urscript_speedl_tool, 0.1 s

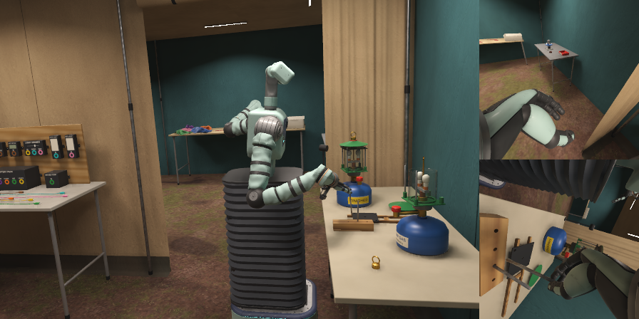R 446 464 1558, 84 53 3, -3 0 100, 2, tips 13 32 104, 18 47 104, 3 47 102. L 236 251 2480, 60 74 -31, -26 -19 -95, 30, tips 13 -18 104, 18 -61 105, 3 -60 105. Base. Camera 638, -1 18 98, 100 7 0

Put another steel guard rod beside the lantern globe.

speedl(in_tool([-0.200, 0.050, 0.001, 0.54, 0.06, 0.25]), a=5) # right
rq_move(255) # right
set_thumb([0.000, 0.000, 0.000]) # right
set_index([0.000, 0.000, 0.000]) # right
set_middle([0.000, 0.000, 0.000]) # right
speedl(in_tool([0.000, 0.004, -0.001, 0.00, 0.00, 0.00]), a=5) # left
rq_move(159) # left
set_thumb([0.000, 0.000, 0.000]) # left
set_index([0.000, 0.000, 0.000]) # left
set_middle([0.000, 0.000, 0.000]) # left
set_base([0.000, 0.000, 0.00])
